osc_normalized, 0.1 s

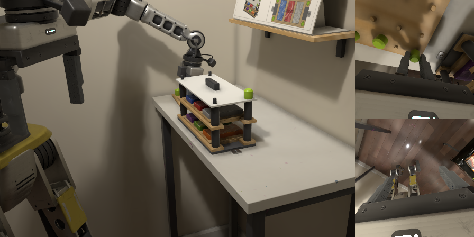R 348 -205 295, 0 0 -100, 0 -100 0, 110. L 243 596 37, -15 -12 -98, 64 -77 0, 23. Base. Camera 701 -591 465, -36 86 -37, 93 37 -5

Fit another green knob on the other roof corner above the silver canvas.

[0.000, 0.000, 0.000, 0.000, 0.000, 0.000, -1.00, 0.003, 0.001, 0.124, 0.000, 0.000, 0.000, 0.73, 0.000, 0.000, 0.000]
